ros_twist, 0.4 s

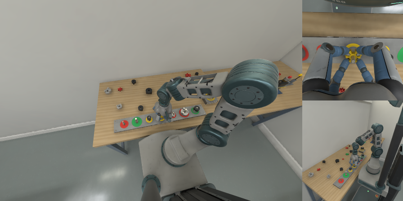R 293 10 45, 0 0 -100, 70 71 0, 34, tips 0 -25 157, 27 0 157, 0 28 157, -26 0 157. Base. Head -12 56. Camera 9 148 686, 54 -12 -83, -21 -98 0

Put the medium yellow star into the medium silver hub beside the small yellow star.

twist: {linear: {x: -0.001, y: 0.000, z: 0.001}, angular: {x: 0.00, y: 0.00, z: 0.00}}
gripper: {position: 0.034}
thumb: {thumb_x: 0.000, thumb_y: -0.021, thumb_z: 0.007}
index: {index_x: 0.037, index_y: 0.000, index_z: 0.013}
middle: {middle_x: 0.000, middle_y: 0.035, middle_z: 0.013}
ring: {ring_x: -0.036, ring_y: 0.000, ring_z: 0.014}
cmd_vel: {linear: {x: 0.000, y: 0.000}, angular: {z: 0.000}}
head: {pan: 0.00, tilt: 0.00}
